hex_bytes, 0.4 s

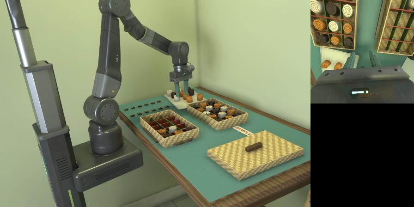R 94 428 1285, 0 100 -1, -81 -1 -58, 43. Base. Camera 554, -3 34 94, 100 10 0

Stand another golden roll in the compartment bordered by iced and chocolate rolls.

51342182A7F27FF61D9C0800800800
